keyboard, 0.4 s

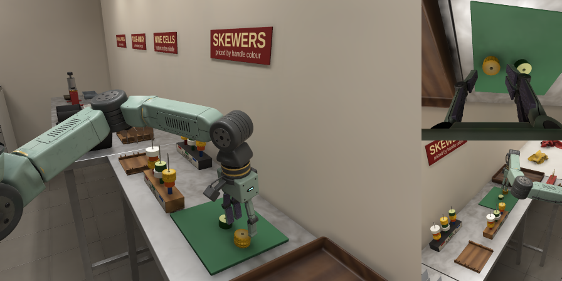R 78 417 555, 14 98 10, -56 0 83, 57. Camera 489, 0 35 94, 100 0 0

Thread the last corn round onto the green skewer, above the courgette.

> d1 f20 s1 x3
